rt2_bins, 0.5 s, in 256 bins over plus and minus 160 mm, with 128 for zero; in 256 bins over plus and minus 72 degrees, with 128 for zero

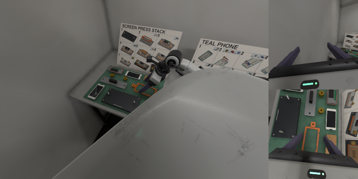R 376 -364 34, 41 18 -89, 40 -92 0, 97. L 361 385 427, 91 -41 -11, -41 -91 0, 128. Base. Head -42 52. Camera 125 -50 505, 45 -41 -79, -68 -74 0

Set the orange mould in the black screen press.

0 119 129 127 128 128 128 62 128 128 128 128 128 128 0 128 128 128 128 128
